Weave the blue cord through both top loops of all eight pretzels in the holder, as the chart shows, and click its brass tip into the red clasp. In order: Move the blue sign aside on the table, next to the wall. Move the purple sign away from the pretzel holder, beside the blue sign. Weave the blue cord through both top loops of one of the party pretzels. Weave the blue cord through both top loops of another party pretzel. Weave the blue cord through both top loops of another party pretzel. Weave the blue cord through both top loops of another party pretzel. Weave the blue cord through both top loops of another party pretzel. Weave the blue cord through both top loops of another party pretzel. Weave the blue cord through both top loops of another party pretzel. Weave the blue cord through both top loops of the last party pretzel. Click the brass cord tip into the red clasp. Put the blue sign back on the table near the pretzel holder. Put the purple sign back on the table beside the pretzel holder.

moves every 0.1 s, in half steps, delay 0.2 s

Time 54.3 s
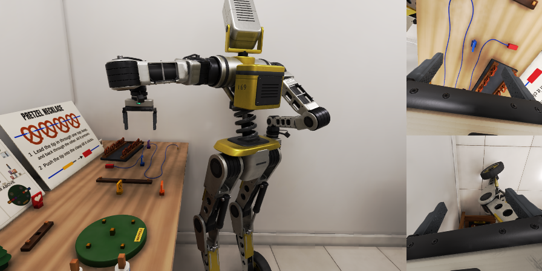C516 R600616548501600500527500404110e621543482 L434563487500600500401500489110e443504416

hold
R500504500 L500504500
R500514500e500514500 L500514500e500514500
R500528500e500530500 L500528500e500532500
R500542500e500542500 L500542500e500540500
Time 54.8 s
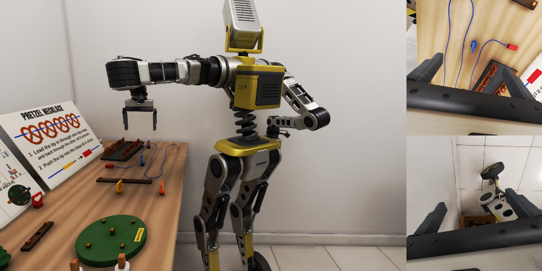C516 R600616548501600501527500404110e621543482 L434563487500600500401500489110e444504416

R500552500e497546501 L500552500e500540500
R500550500e497544501 L500550500e499542502
R500542500e500540500 L500542500e500540500
R500538500e500538500 L500538500e500538500
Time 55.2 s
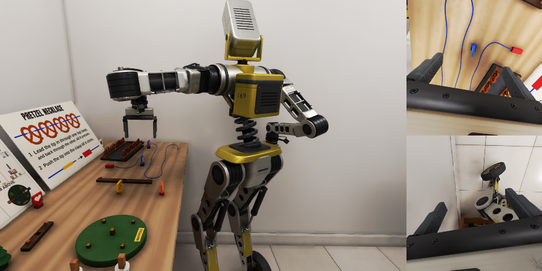C516 R600626548501600500527500404110e621551482 L434573487500600500401500489110e443511416

R500538500e500538500 L500538500e500538500
R500538500e500538500 L500538500e500538500
R500536500e501538498 L500536500e500538500
R500528500e503536499 L500528500e501542498
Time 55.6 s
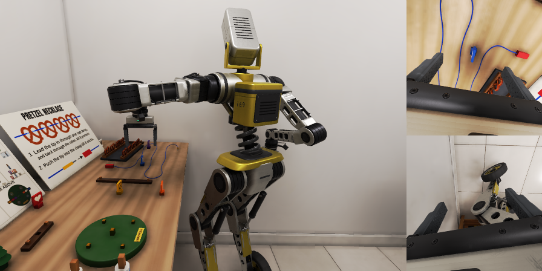C516 R600635548501600500527500404110e621560482 L434582487500600500401500489110e443520416

Re503522497 Le501530498
L500502500
R500500500
hold
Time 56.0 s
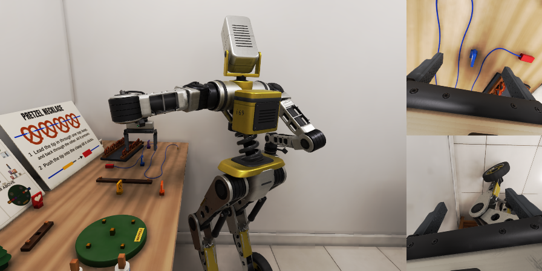C516 R600639548501600501527500404110e621567482 L434587487500600500401500489110e444528416

L500502500
L499502502500500500460
L499510508500500500460
L499518514500500500460
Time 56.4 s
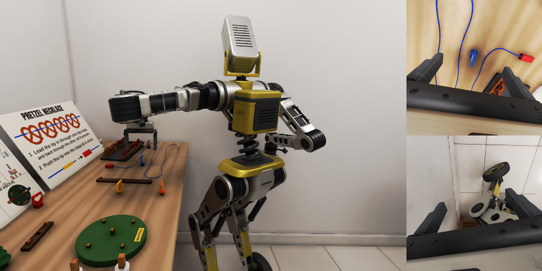C516 R600639548501600500527500404110e621567482 L434587487500600500401500489110e444528416

L499518513500500500460
L500516504500500500460
L500514500
L501516498
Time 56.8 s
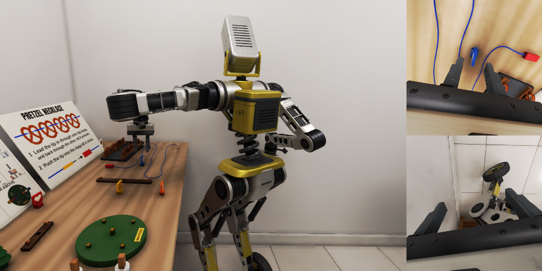C516 R600639548501600500527500404110e621567482 L434590489500600500401500489040e441527418

L500530500
L500546500
L500544500
L500528500
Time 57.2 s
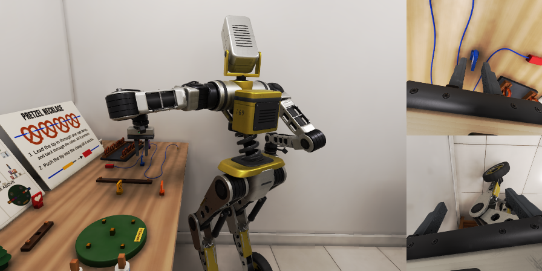C516 R600639548501600500527500404110e621567482 L434594489500600500401500489029e440527419

L500512500
L500504500500500500471
hold
hold
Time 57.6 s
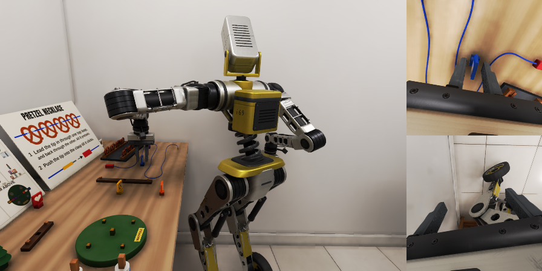C516 R600639548501600500527500404110e621567482 L434601489500600500401500489029e439526420

hold
hold
hold
L500480500
L501456503
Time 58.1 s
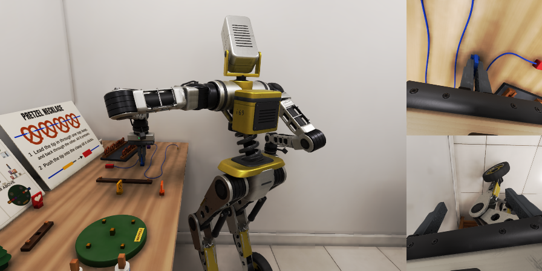C516 R600639548501600500527500404110e621567482 L434601489500600500401500489005e439526420

L504432512
L506424528
L512446558500502500500
L516476586
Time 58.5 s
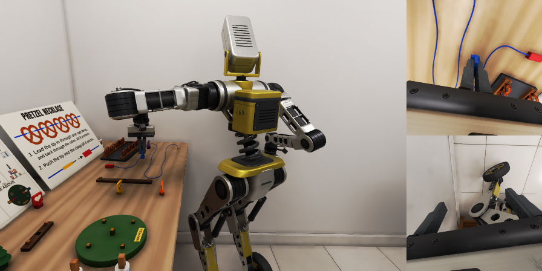C516 R600639548501600500527500404110e621567482 L434592490500600500401500489005e440526419

L518494597500502500500
L520500598
L520500598500502500500e457478610
L519500600501504498500e467476612
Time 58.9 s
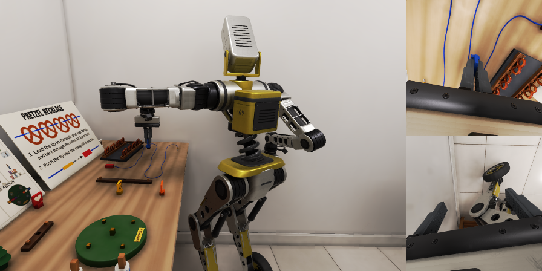C516 R600639548501600500527500404110e621567482 L437585509500600499400500491005e428523436

L520500598e479480610
L520500598502502501500e488484607
L520500598502504501500
L520500598
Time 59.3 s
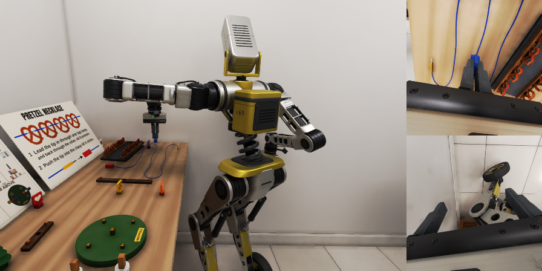C516 R600639548501600501527500404110e621567482 L442585531500600499400500493005e420519460

L518500597502502501500
L518500597502502501500
L520502598
L519508593500502500500
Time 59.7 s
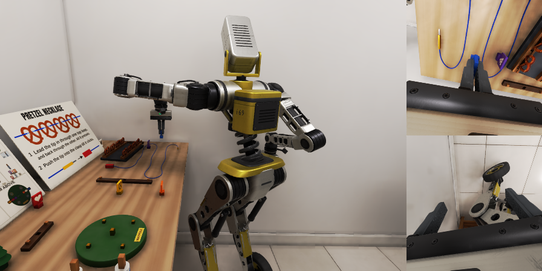C516 R600639548501600501527500404110e621567482 L445585552500600500400500495005e421517483

L514534574
L509562549502502501500e523528552
L502568522e511526526
L500554506
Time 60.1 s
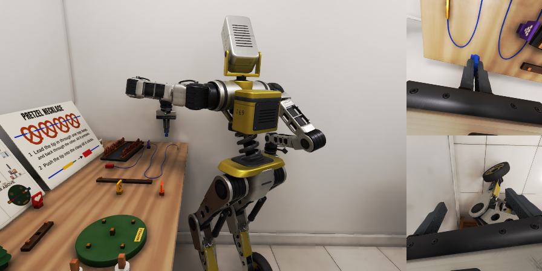C516 R600640548501600500527500404110e621567482 L449590571500600499400500496005e427520502

L498536499
L498520499
L498510499
L501504498500500500521
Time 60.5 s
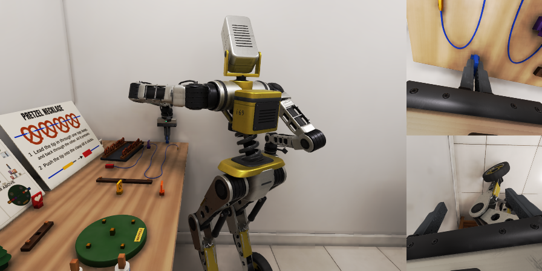C516 R600639548501600500527500404110e621567482 L449600572500600500400500496005e429525506

hold
hold
L498500499
L498498499
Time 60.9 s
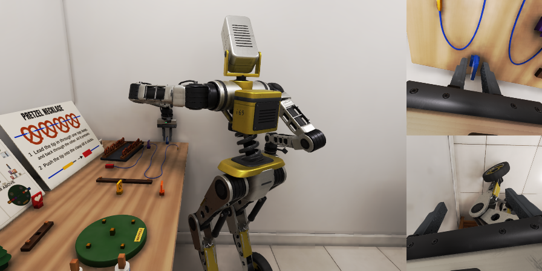C516 R600639548501600500527500404110e621567482 L449601572500600500400500496026e429525506

L500490500
L502480501
L500464500
L499448502
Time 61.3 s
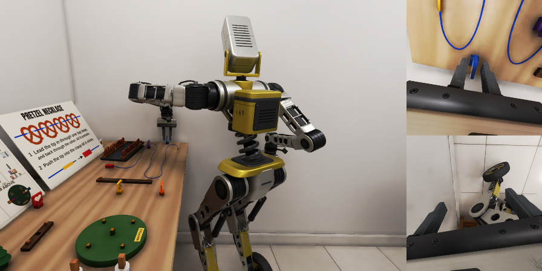C516 R600639548501600500527500404110e621567482 L449600572500600500400500496026e428525506

L500442500
L497448497
L479470477500502500500e488482476
L459492456e479488455
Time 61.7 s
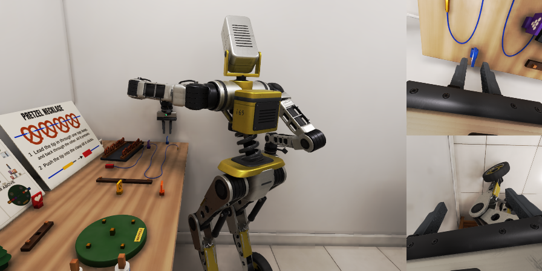C516 R600639548501600500527500404110e621567482 L449590572500600500400500496026e428521505

L445504442500504500500
L439504435
L438502433500504500500
L439502435498504499500
